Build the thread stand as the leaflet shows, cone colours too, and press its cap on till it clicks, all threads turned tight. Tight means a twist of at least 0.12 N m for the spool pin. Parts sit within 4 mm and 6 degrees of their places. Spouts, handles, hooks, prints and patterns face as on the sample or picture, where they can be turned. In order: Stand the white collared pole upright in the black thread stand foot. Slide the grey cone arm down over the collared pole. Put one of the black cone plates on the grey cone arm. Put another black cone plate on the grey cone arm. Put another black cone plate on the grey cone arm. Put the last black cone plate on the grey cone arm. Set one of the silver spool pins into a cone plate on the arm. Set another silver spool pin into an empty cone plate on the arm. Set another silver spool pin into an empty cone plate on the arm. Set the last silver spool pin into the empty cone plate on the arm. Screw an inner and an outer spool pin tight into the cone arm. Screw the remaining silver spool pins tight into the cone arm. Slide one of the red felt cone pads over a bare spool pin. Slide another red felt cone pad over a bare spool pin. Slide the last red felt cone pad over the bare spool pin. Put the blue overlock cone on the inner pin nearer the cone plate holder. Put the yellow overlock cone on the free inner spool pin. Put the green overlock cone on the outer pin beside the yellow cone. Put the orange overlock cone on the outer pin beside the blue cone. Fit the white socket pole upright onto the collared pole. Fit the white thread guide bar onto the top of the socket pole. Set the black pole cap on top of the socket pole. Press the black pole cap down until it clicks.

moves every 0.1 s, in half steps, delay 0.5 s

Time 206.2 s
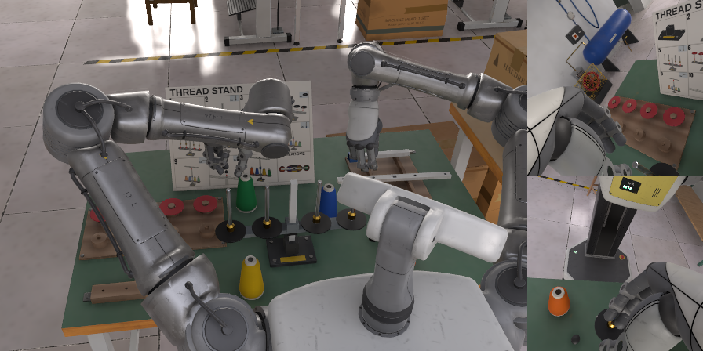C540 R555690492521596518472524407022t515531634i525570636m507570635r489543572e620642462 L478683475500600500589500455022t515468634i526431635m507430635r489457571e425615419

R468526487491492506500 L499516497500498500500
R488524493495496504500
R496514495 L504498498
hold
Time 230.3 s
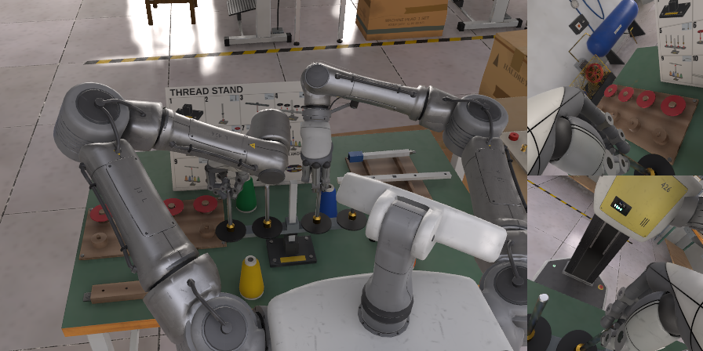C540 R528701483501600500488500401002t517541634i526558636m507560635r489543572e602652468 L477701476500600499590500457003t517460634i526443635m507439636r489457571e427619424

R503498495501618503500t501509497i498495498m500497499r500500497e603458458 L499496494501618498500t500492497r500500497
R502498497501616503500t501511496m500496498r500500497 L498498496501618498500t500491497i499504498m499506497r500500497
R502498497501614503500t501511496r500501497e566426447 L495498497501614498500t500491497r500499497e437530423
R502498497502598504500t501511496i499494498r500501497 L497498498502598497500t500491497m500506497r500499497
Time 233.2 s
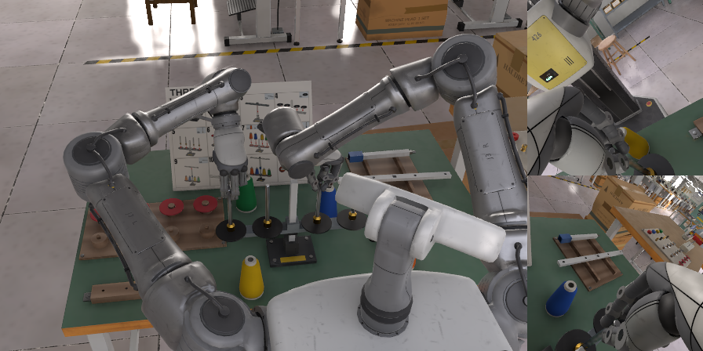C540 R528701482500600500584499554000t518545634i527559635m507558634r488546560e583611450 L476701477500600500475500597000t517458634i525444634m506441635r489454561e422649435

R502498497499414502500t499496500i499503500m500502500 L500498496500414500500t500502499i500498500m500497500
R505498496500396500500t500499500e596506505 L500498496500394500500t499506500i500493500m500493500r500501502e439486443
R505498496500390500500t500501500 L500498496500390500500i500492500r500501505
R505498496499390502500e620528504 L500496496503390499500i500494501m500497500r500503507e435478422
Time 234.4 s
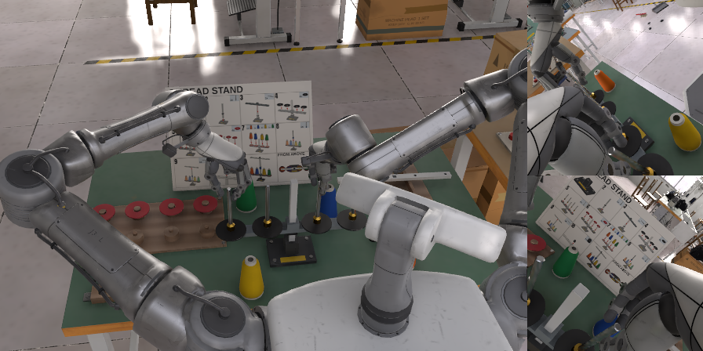C540 R529701482502600500459501591017t516534635i525568635m507568635r489544571e625619450 L475701477498600499401498489017t516466634i525433635m506433635r489456570e399638405

R499498502501432503500e524588541 L505498496503432499500e505496508
R503502502500420500500e520634559 L507498497502420501500
R506500499498404499500 L506498499502406501500
R504498498498394499500 L504498500502396501500e548480567
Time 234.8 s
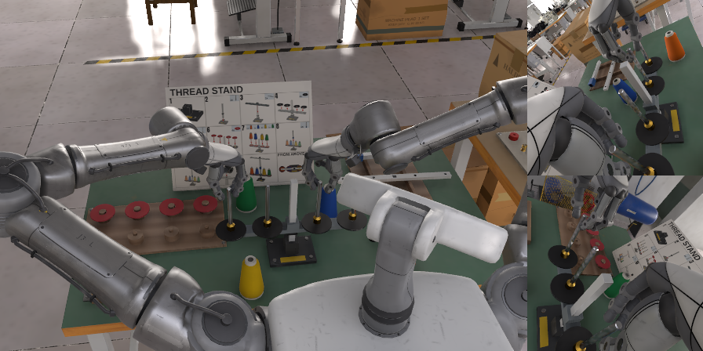C540 R530701482502600500411501545017t516534635i525568635m507568635r489544571e630617446 L475701476499600499429498429017t516466634i525433635m506433635r489457571e398632397

R499496497498390499500 L504498498502392501500
R498498499498388499500 L504496498501390503500e585462588
R498500499497390498500 L506498499501390503500
R498500499499390497500e384524532 L504498500501390503500e602464579
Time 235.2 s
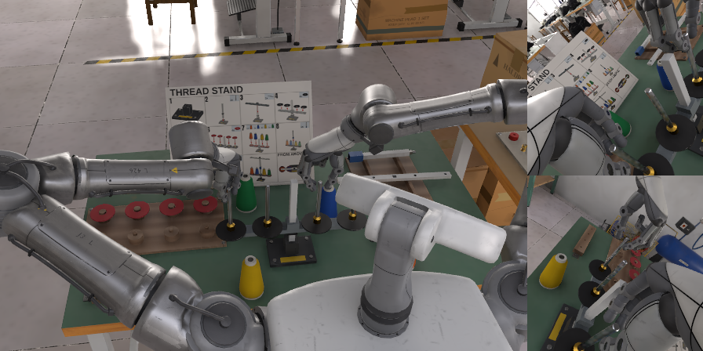C540 R529701483501600501400501490017t516534635i525568635m507568635r489544571e633638456 L476701476500600499479499402017t516466634i525433635m506433635r489457571e400631401

R498500499500392496500e387508519 L503498499498394503500
R499498497500426496500 L503496495498426503500
R499498497500470496500 L503496495498470503500
hold
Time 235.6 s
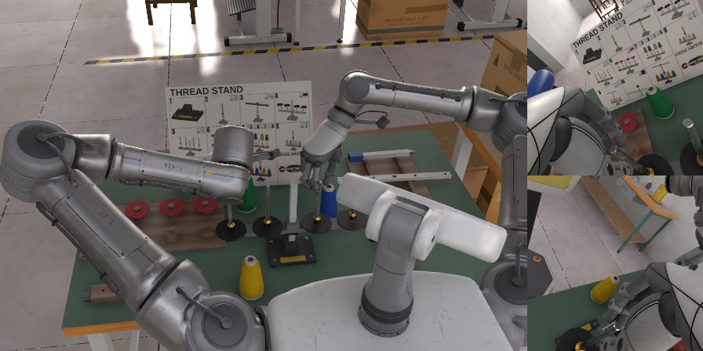C540 R529701483499600501439500421017t516534635i525568635m507568635r489544571e615651465 L476700476501600500556500417017t516466634i525433635m506433635r489457571e416624417

hold
R501500498501504498500t500502500i500499500 L502502497498502499500i500501500m500501500
R500500496501506498500t501505500i500496500m500496500 L500502496498506499500t501496500i500505500m500505500
R500500496501506498500t501505500i500495500 L499500497500508500500i500505500
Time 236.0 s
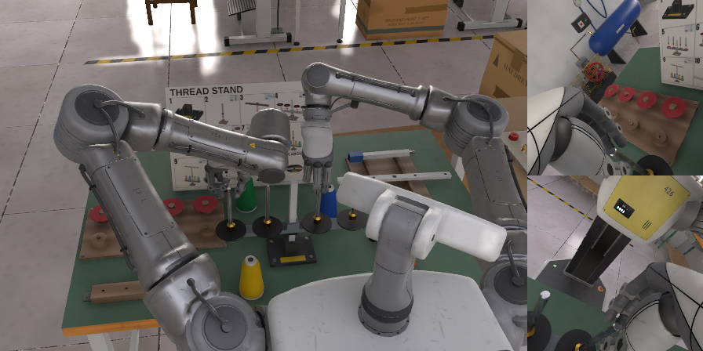C540 R529701483499600499497499400017t516534634i525568635m507568635r489544571e601652468 L477700476500600501594500466017t516466634i525433635m506433635r489457571e429619426

R502498497502506501500t501505500i500495500m500496500 L499498497500508500500t501496500i500506500m500505500
R501498498502508501500t501505500i500495500m500495500 L502500497500506500500t501496500i500506500m500505500
R501498498500508500500t501505500i500495500 L502500497500506500500i500506500m500505500
R501500498500506500500t501505500m500495500 L501498498500506500500t501496501i500506500m500505500
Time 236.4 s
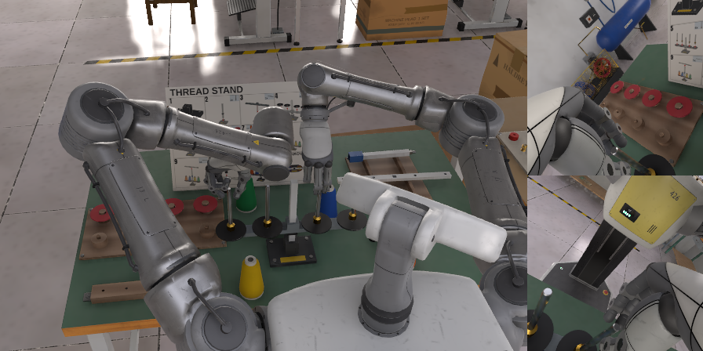C540 R529701483500600500496500400016t516535635i525567635m507567635r489544571e601652468 L477701476500600500594500465016t516466634i525434636m506434635r489457571e429620426

R501500498500506500500t500500499i500500499m500495500 L501498498501508498500t500499500i500502499m500501499
R501498498500508500500t501505498i499497499m500499499e504496498 L501498498501508498500t500496498i499503498m500502498r500500499
R501498498500518500500t501509497i499495498m500498498r500500498e511494497 L501498498500516500500t501492496i498504497m500504497r500500497
R504498498502554501500t501510497r500500497 L501498498500554500500t501491497i499501499
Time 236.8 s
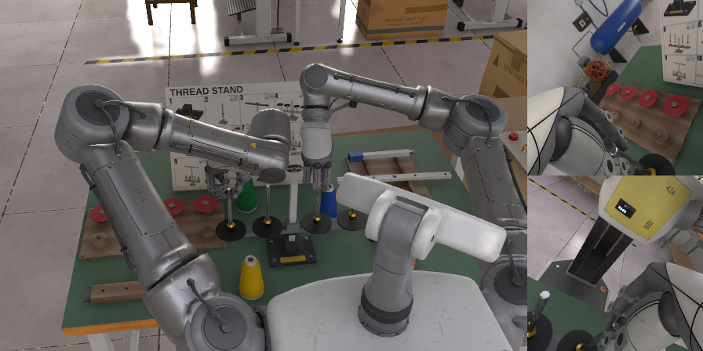C540 R528701483501600501491501400004t517541635i525561636m507561635r489544571e602652468 L477701476500600500592500460004t517460634i526441636m506440636r489457571e427620425

R505498496502594501500t501509497r500500497e590484480 L500498496500594500500t501490498i500502499m500505499r500500497
R503498495502616501500t501508497i499494498r500500497 L500498493501614498500t501492498i500504499r500500497
R503498495501620503500t501509497m500497499r500500497e602460460 L497498493501620498500t501491497i499505498m500506498r500500497e405542413
R502498497501616503500t501511496i498494498r500500497 L498500496501618498500t501491497i498506498r500500497
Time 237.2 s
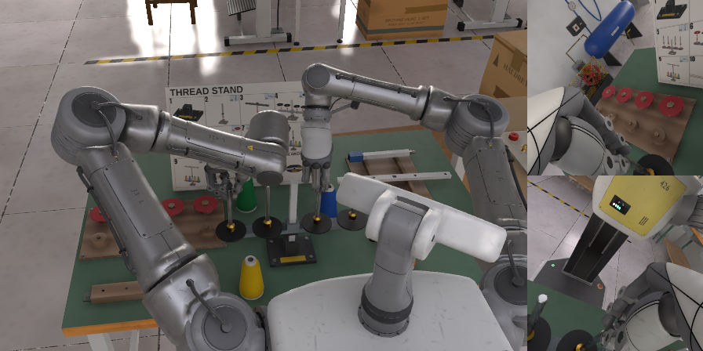C540 R528701483501600501485501401001t517542634i526560636m507559635r489544571e604651467 L476701476500600500589500455000t517460634i525446636m506442635r489456571e425621424

R502498497502614504500t501511496i498494498m499497498r500500497e566426447 L498498496501614498500t501490497m500506497r500499497
R502498497502598504500t501511496r500501497 L498498499502598497500t501490497r500499497
R501498494502582504500t501511497r500501497e510418457 L497498501502582497500t501490496r500499497
R500498496502574504500t501511497e491418461 L499498502499574497500t501490496
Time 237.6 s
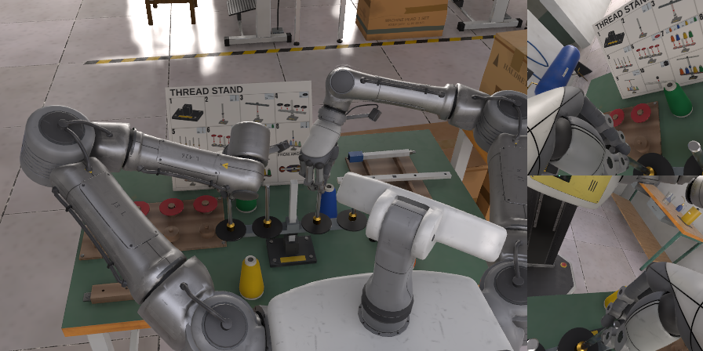C540 R529701483502600501425502434000t517543634i526559635m507559635r490544567e624644461 L476701476500600499540499409000t517457634i526445636m506442636r489456567e407627410

R500498496501572503500t501511496r500501498e485436472 L500498500499572497500t501490496r500499498
R500500493502572501500t501510496 L500498500501572498500t501490497
R499500494502574501500e490500505 L499498502500574500500
R499498497503580502500t501510497r499501499 L499498502499580502500
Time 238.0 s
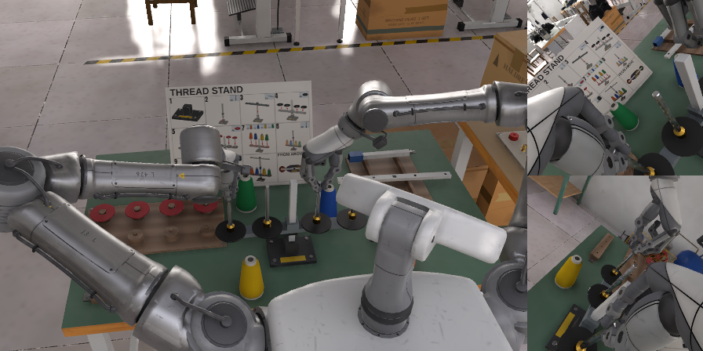C540 R529701483502600500400502505000t517544634i526559635m506558634r489544563e633628451 L476701475499600500464499407000t517457634i526445636m507443635r489455563e398632397

R499498497502590501500 L503496499500592500500
R498498496502600501500e423478518 L503498499498602499500
R497498498503610499500 L501498498498610499500
R497498498501616498500e372462510 L501498498500616500500
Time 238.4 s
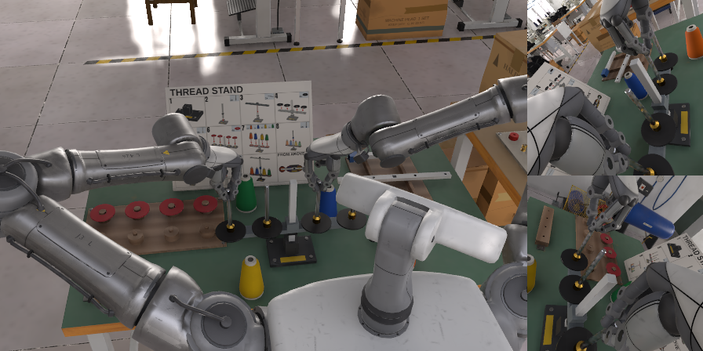C540 R529701482501600500417501556000t518545634i526559636m506558634r489545561e631620447 L475701476500600500421500438000t517457634i526445636m507443635r489454560e399631398

R497498498501618498500 L503498499499620502500
R498498499502618497500e367476498 L504498500498622503500e579528596
R501498498502620497500 L504500500498620503500
R502498497501608498500 L503500499498608503500e573518569
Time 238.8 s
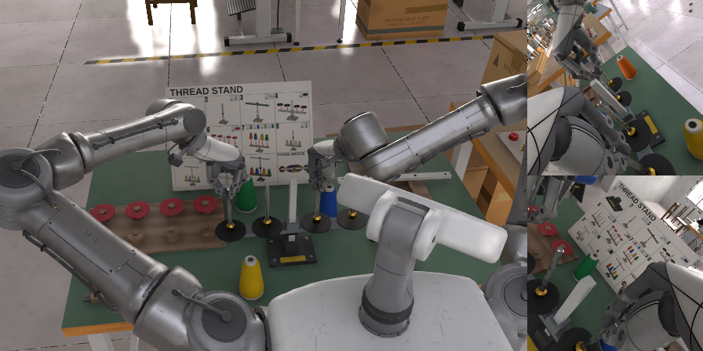C540 R529701482500600500473500596000t518546634i526560636m506558634r489546560e617616451 L475701477500600500400500503000t517457634i526445636m507443635r489454560e403639412

R500496496499564497500 L501500498500566504500
R502496497499522497500 L501498498500524504500
hold
Lt501492498i498505498r499499500
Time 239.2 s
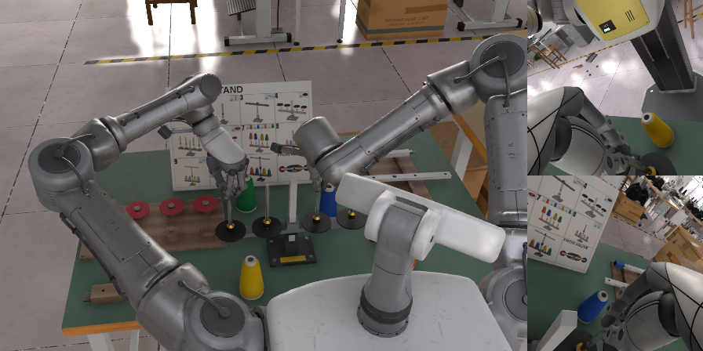C540 R528701482499600500556500583000t518546634i526560636m506557633r489546560e591611450 L476701477502600501439501579000t517457634i526445636m507442636r489454560e417646430

R504498498498502499500t501509497 L501498498501502503500t501492497m500505497
R506496501498506499500t500504498i499498499m501501501r501499503 L501496498501506503500t500496498i499500499m500501498r500500503
R508496503498506499500t499495500i500504500m501506502r501497507 L501496498501508503500t499504500i501491501m500495500r501503507
R506496501500496500500t498490500i500507500m501510502r500498507 L501496498501498503500t499508501i501487501m500491500r500501508
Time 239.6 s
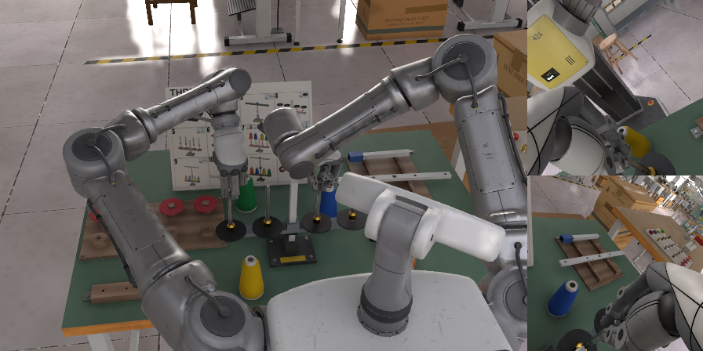C540 R528701482500600501584500554000t518545634i526559636m506557633r489546560e583611450 L476701477501600500475501597000t517457634i526445636m507442636r489454560e422647434

R506498499500478500500t498490500i500507500m500510501r500499506 L501496498501478503500t498509501i501488500m500492500r500501506
R504498498500440500500t499492500r500500505 L500498496502440501500i499495499m500494500r500501505e469492474
R504498498500406500500t500497500m500501500e578500503 L499500494502406501500i499500499m500498500
R503498495499392502500 L499496494503392499500
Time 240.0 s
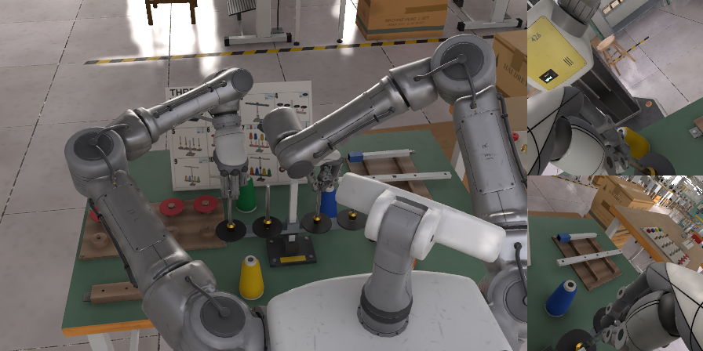C540 R528701482500600500586499551000t517544634i526560636m506557634r489545562e583611450 L476701477500600500478500597000t517457634i526443636m507441635r489454562e423647435

R504500493499390502500t500501500r500500501 L500496496501390498500m500501500e435484427
R507500497499390502500e621532502 L502498497501390498500
R507500500499390502500 L502498497501390498500
R506498499499390502500 L500496496503390499500e455466416
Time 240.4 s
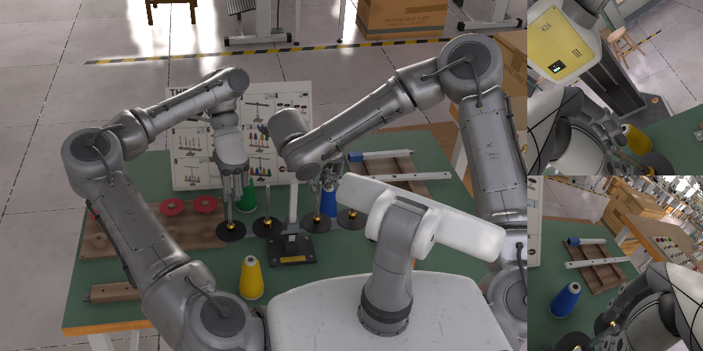C540 R528701483501600500567499574018t516533634i526567635m507568635r489544570e592611451 L476701477499600500450499587018t516466634i526432636m507432635r489457571e416645429

R506498499499392502500e594536485 L500498496503392499500
R506498499499402502500 L502496497504404498500e485452437
R504500500498412503500e532494482 L503496495504414498500
R503500502498420503500 L503498495503420499500
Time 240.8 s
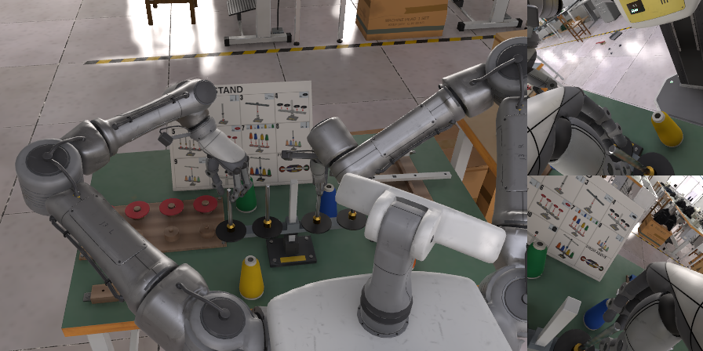C540 R529701482501600500492500600017t516534634i526568636m507567635r489544571e617616451 L476701477498600499403498523017t516466634i526433635m507433635r489457572e404639412

R502496504501428503500 L503498495503428499500
R501496503501434503500e509538520 L505498496503432499500
R499498502500430500500e524596545 L505498496504430500500e508496510
R502500501498416499500e514636561 L507500497502416501500
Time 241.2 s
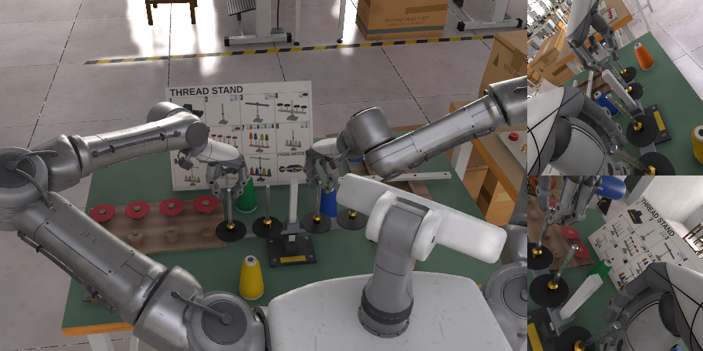C540 R530701482502600500426502567017t516534634i526568636m507567635r489544571e630619447 L475701476499600499414498450017t516466634i526433635m507433635r489457572e400630398

R504500500497402501500 L506498499502402501500
R503498499497394501500 L504496500502394501500
R499498497498390499500 L506496499502392501500e574464581
R498498499498388499500 L504498498502390501500
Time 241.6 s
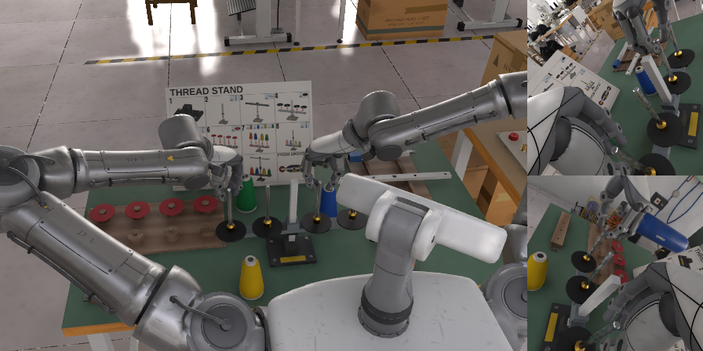C540 R529701483501600501402501519017t516534634i526568636m507567635r489544571e633626450 L475701476499600499452499412017t516466634i526433635m507433635r489457572e400628396

R498498499498388499500e389538539 L503498499501390503500e600458581
R498500499499390497500e384514527 L503498499498390503500
R498500499500396496500e391502517 L504496498498398503500
R499498497500434496500 L505496496500436504500
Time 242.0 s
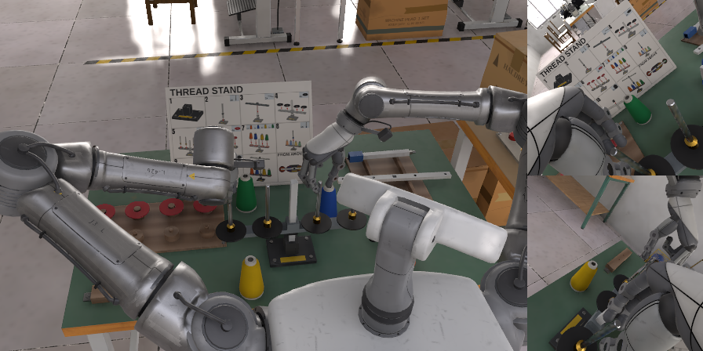C540 R530701483500600501414501449017t516534634i526568636m507567635r489544571e625647461 L476701476500600499523499403017t516466634i526433635m507433635r489457572e409623409

L503498495498476503500
hold
L502498497500500500500
hold
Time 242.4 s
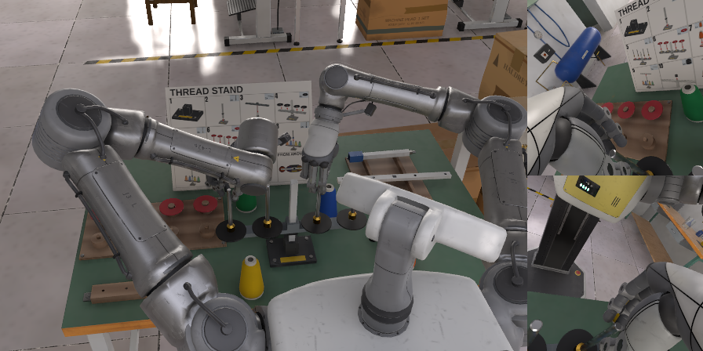C540 R529701483499600500478500402017t516534634i526568636m507567635r489544571e604652467 L477701476501600500586500449017t516466634i526433635m507433635r489457572e429616423

hold
R499500497500502500500t500501500i499498500m500498500 L498500499500504500500t500498500i500502500m500501500
R498500496500506500500t501504500i499494500m500495500 L498500499498506499500t501495500i500505500m500505500
R499498494500508500500 L499500497498506499500t501495500i500505500
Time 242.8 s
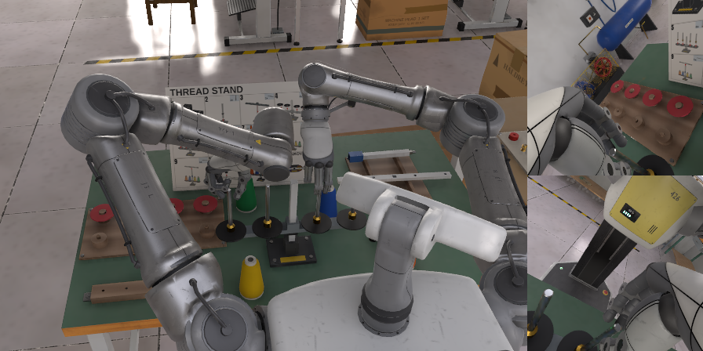C540 R529701483500600500497500400017t516534634i526568636m507567635r489544571e601652468 L477700476499600500594501467017t516466634i526433635m507433635r489457572e432615425

R500498496500506500500t501504500i500494500m500495500 L499498497500506500500t501495500i500505500m500505500
R501498498502506501500t501504500i500494500m500495500 L499498497500508500500t501495500i500505500m500505500
R501498498502508501500t501504500i500494500m500495500 L501498498500508500500t500500499i500505500m500505500
R501498498500508500500i500495500m500499500 L501498498500506500500t500501500i500506500m500505500
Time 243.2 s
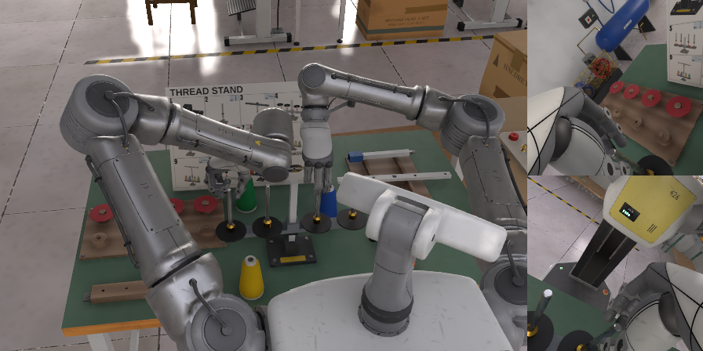C540 R529701483501600500495500400014t516535634i525565636m507565635r489544571e601652468 L477701476500600500593500464014t516464634i526435636m507434635r489457572e431615424

R501498498500506500500t500502499i500498499m500498499 L501500498500506500500t500496499i500501499m500501499
R501500498500508500500t500506498i499497498m500497498r500500498 L501500498500508500500t501491498i499502498m500502498r500499497
R501500498500516500500t501508498i499497498m500496498r500500497 L502498497500516500500t501492498i499500499r500500497
R504498498500550500500t500507498r500500497e542492493 L500498496500552500500t500493498i499502499m500503498r500500497
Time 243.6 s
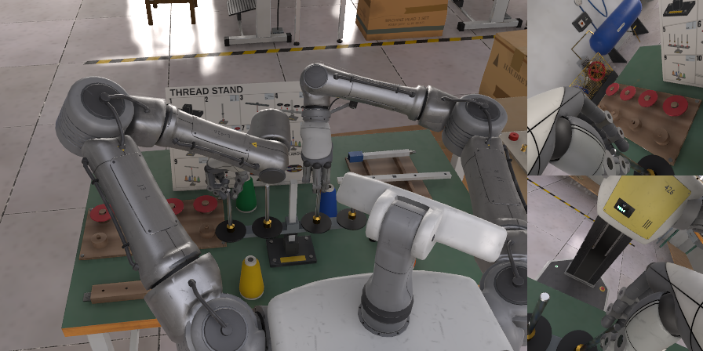C540 R528701483500600500490500401003t517539634i526558636m507560636r489544571e602651468 L476701476500600499591500460003t517460635i526441636m507440636r489457572e430616424

R505498496502588501500t500507498i499496499m499495498r500500497 L499498497501588498500t500493498i499503499m500504498r500500497
R503498495502608501500t500507498r500500497e601474473 L499498494501606498500t500493498i499504498r500500497e406538432
R503498495501612503500t500508497i499495498m499494497r500500497 L499498494501612498500t501490497r500500497
R504498498501612503500t500509497i499495498m500495498r500500497e588450456 L498498496501612498500t501489496m500504498r500499497
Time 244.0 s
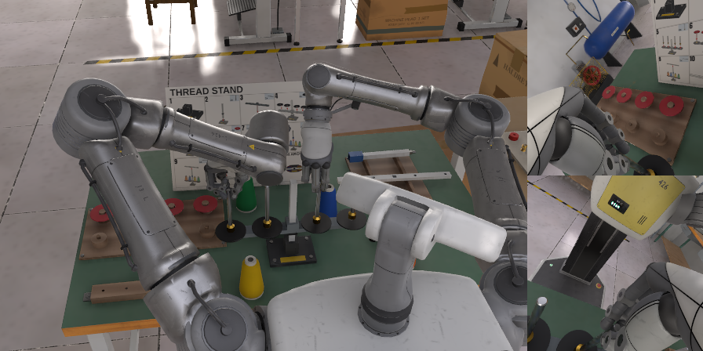C540 R528701483501600500482500402001t517541634i526557635m507559635r489544570e604652467 L476701476500600499588500453001t517459634i525443635m507441635r489456569e428616423

R504498498501608503500t500510497r500501497 L497498498501608498500t501489497i499504499r500499497
R502498497502596501500t501509497i498495498r500501497e544424452 L497498498501596498500t501490497r500499497e454520441
R500498496502584501500t501509497i498494498m500495498r500501497e517414454 L497498498499584497500t501490497r500499497
R502498497501578503500t501509497r500501498e494410456 L497498501499578497500
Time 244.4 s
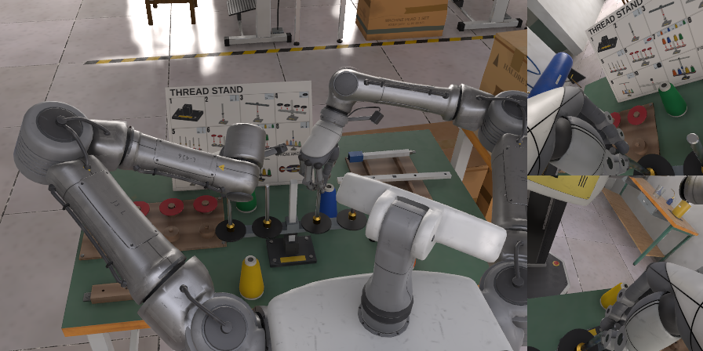C540 R529701483501600500421501438000t517541634i526556635m506558635r489544566e623645462 L476701476499600499534499406000t517458634i525443635m507441635r489457566e410623410

R503498495501574503500 L497498501499574497500
R503498492502570501500t501509497r500502499e504486490 L499498502501570498500t501490496i499505498m499505498r500499499
R501498494503568499500e505522510 L501498503501568498500e499522521
R501498498503578502500 L501498503500576500500e492558540
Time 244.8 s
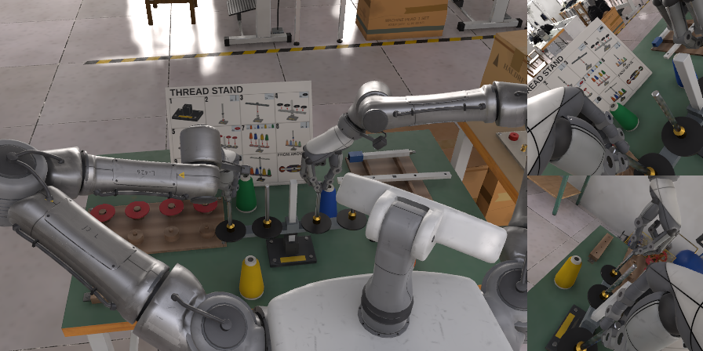C540 R529701483502600500400502506000t517543634i526556635m507557635r489545562e632629452 L476701475499600499463498407000t517457634i525442635m507441635r489455562e400628397

R498498499503588502500 L500498500498588499500t500491497e496574556
R497498498502596501500 L501498498497598498500
R498498496500602500500e409472519 L503498499498606499500
R499498497500608500500 L504496500498610499500
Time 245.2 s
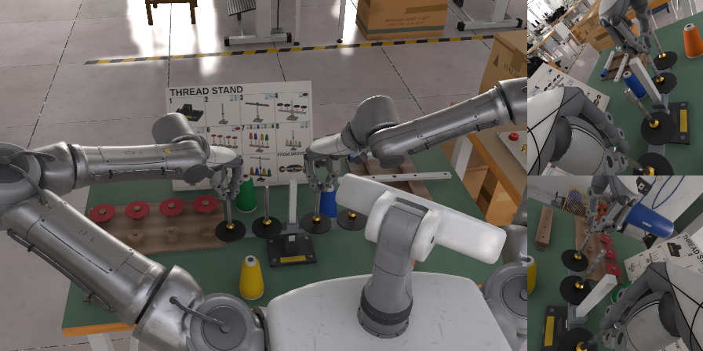C540 R529701482501600499417502556000t517543634i526557636m507557635r489547560e632623448 L475701476499600500421499438000t518456633i526442635m506440635r489454560e400628397

R499498497501610498500e377462509 L506496499497610498500
R499498497499610497500 L506496499496610500500
R498498496499612497500 L504498500497612501500e577518585
R498496496499586497500 L504498500499588502500e565500562
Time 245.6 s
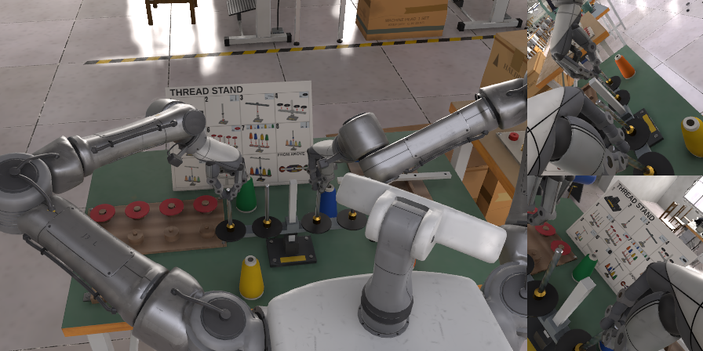C540 R528701482500600500473500596000t517543634i526556636m507557635r489547560e621621452 L475701477499600501400499504000t518456633i526442635m506441635r489454560e401641410

R500498496499542497500 L506496499499544502500
R503498495501512498500 L505494496499512502500
Lt500494498i499504499
Lt500495498i499503499m500504498
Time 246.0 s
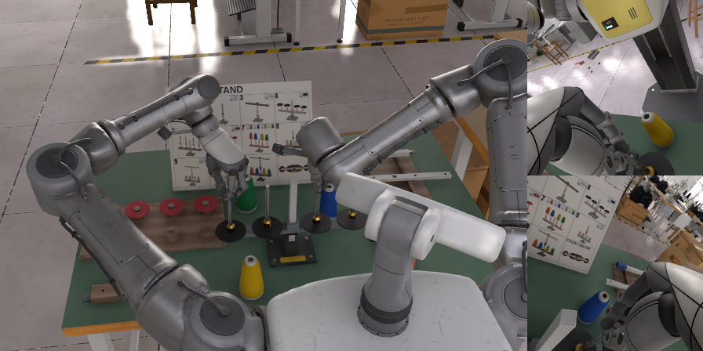C540 R528701482499600500552501585000t517543634i526556636m507557635r489547560e597615453 L475701477501600500435500576000t518455633i526442635m506441635r489454560e414647427

Lt500495498
R501496498498502499500 L503498499500502500500t500495499
R501496498497516501500 L504496498500516500500r500500501
R501496498499528502500 L504496498500530500500
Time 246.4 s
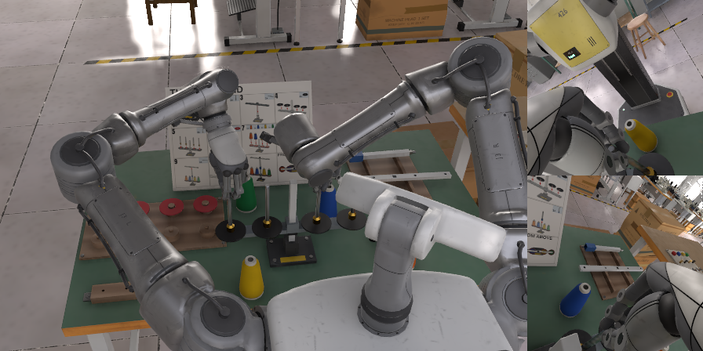C540 R528701482500600501568499574000t517543634i526556636m507557635r489547560e591614453 L475701477500600500451500587000t518455633i526442635m506441635r489454560e418646431

R501496498500534500500 L503496499502534501500t500494498
R501496498500532500500 L503498499501530503500t500495498
R501496498500520500500 L504496498499518502500t500493497
L504496498500508500500t500495498
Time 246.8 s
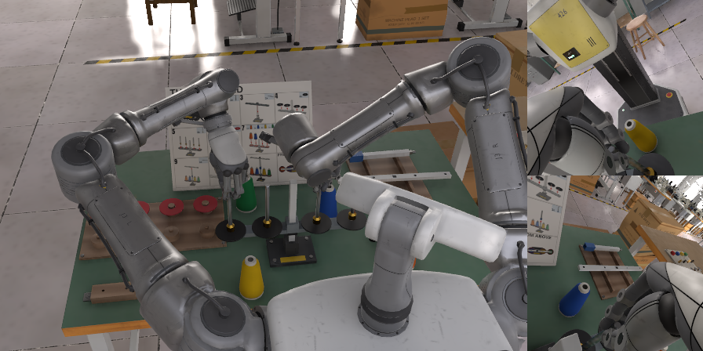C540 R528701482500600499571500570000t517543634i526556636m507557635r489547560e590614453 L475701477500600500455500589000t517456634i526443635m506441635r489454560e419647432

R502496497 Lt500495498
Lt500495498
Lt500495498
hold
